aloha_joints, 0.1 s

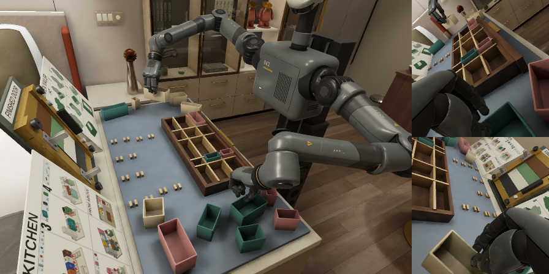R joints 68 106 -74 111 130 -48 -44, 518 -367 140, 1 2 -100, 62 78 2, 0, tips 17 41 124, 24 56 125, 6 54 125, -13 42 57. L joints 6 79 -5 115 113 -75 -60, 453 313 76, 0 -2 -100, -10 99 -2, 10, tips 17 -33 124, 25 -60 125, 6 -60 125, -13 -40 66. Torso joints 663. Base. Camera 826 705 632, -41 -72 -56, -89 45 7
[0.108, 1.385, -0.085, 2.000, 1.981, -1.309, -1.051, 0.10, 0.017, -0.033, 0.124, 0.025, -0.060, 0.125, 0.006, -0.060, 0.125, -0.013, -0.040, 0.066, 1.192, 1.849, -1.291, 1.939, 2.263, -0.834, -0.765, 0.00, 0.017, 0.041, 0.124, 0.024, 0.056, 0.125, 0.006, 0.054, 0.125, -0.013, 0.042, 0.057, 0.663, 0.000, 0.000, 0.000]

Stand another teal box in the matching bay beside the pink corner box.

[0.105, 1.372, -0.101, 1.996, 1.964, -1.300, -1.060, 0.01, 0.017, -0.038, 0.124, 0.024, -0.054, 0.125, 0.006, -0.055, 0.125, -0.013, -0.040, 0.066, 1.191, 1.849, -1.291, 1.938, 2.263, -0.834, -0.765, 0.00, 0.019, 0.057, 0.118, 0.023, 0.047, 0.122, 0.006, 0.046, 0.121, -0.013, 0.043, 0.056, 0.663, 0.000, 0.000, 0.000]
